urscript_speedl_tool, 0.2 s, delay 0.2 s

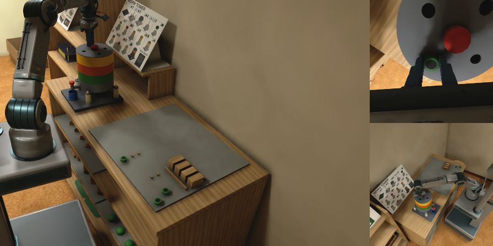R -409 655 1585, 0 100 1, -14 1 -99, 26. Camera 942, 6 57 82, 99 -11 0

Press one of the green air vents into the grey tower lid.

speedl(in_tool([0.000, 0.000, 0.022, 0.00, 0.00, 0.00]), a=5)
rq_move(222)
